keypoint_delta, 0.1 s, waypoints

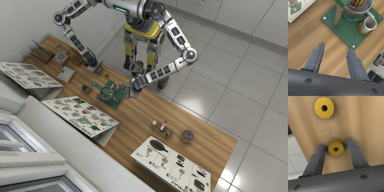R -506 1112 646, 0 100 0, -56 0 -83, 44. L -236 977 390, -57 82 0, 1 0 100, 44. Base. Camera 1128, -12 93 35, 99 13 0

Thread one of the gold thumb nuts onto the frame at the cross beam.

R499499500487500479515500521 L500499500 B500500500
